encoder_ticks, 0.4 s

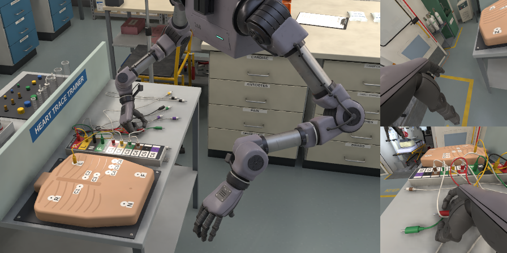R joints -27 36 93 85 -61 -38, 198 -317 4, -41 47 -78, 85 51 -13, 17, tips 15 22 110, 23 65 109, 5 43 74, -11 41 68, -27 37 60. L joints -34 37 124 15 -50 26, 328 382 140, 0 0 -100, -100 0 0, 96, tips 15 12 123, 26 -105 124, 5 -106 125, -16 -106 122, -40 -102 103. Torso joints 616. Base. Camera 852 1061 1044, -45 -69 -56, -83 55 -1
1743,2453,3107,3019,1351,1619,17,15,22,110,23,65,109,5,43,74,-11,41,68,-27,37,60,1657,2472,3460,2214,1479,2347,96,15,12,123,26,-105,124,5,-106,125,-16,-106,122,-40,-102,103,616,0,0,2048

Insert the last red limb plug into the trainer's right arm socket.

1753,2453,3099,3028,1326,1626,11,16,27,109,23,65,109,5,44,74,-11,42,69,-27,38,63,1656,2477,3461,2215,1479,2351,96,15,12,123,26,-105,124,5,-106,125,-16,-106,122,-40,-102,103,615,0,0,2048
